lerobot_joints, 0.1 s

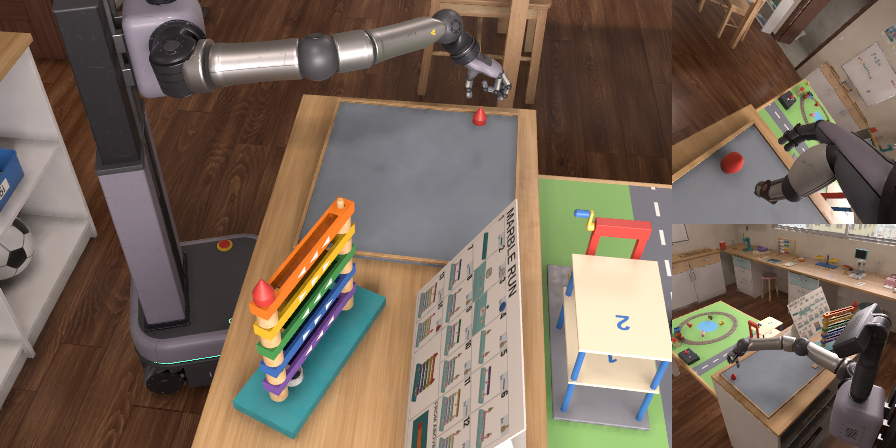R joints 98 20 72 43 -99 -57 45, 721 -162 926, 0 -1 -100, 96 -26 0, 54, tips 13 6 105, 20 73 105, 5 73 105, -9 34 56. Torso joints 717. Base. Camera 189 -1512 1961, 9 70 -71, 99 -17 -3
{"j1.pos": 98.2, "j2.pos": 20.2, "j3.pos": 71.7, "j4.pos": 43.3, "j5.pos": -99.1, "j6.pos": -56.6, "j7.pos": 45.2, "grip.pos": 67, "thumb_x.pos": 12.8, "thumb_y.pos": 5.9, "thumb_z.pos": 104.7, "index_x.pos": 19.8, "index_y.pos": 72.5, "index_z.pos": 105.2, "middle_x.pos": 5.3, "middle_y.pos": 72.7, "middle_z.pos": 105.3, "ring_x.pos": -8.6, "ring_y.pos": 34.0, "ring_z.pos": 55.7, "t1.pos": 716.6, "forward.pos": 0.0, "left.pos": 0.0, "turn_left.pos": 0.0}

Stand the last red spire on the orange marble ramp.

{"j1.pos": 98.2, "j2.pos": 20.7, "j3.pos": 71.7, "j4.pos": 43.8, "j5.pos": -99.0, "j6.pos": -56.5, "j7.pos": 45.2, "grip.pos": 67, "thumb_x.pos": 12.6, "thumb_y.pos": 6.0, "thumb_z.pos": 104.7, "index_x.pos": 19.9, "index_y.pos": 72.4, "index_z.pos": 105.2, "middle_x.pos": 5.4, "middle_y.pos": 72.5, "middle_z.pos": 105.3, "ring_x.pos": -8.6, "ring_y.pos": 34.0, "ring_z.pos": 55.7, "t1.pos": 716.5, "forward.pos": 2.1, "left.pos": 16.4, "turn_left.pos": 0.8}
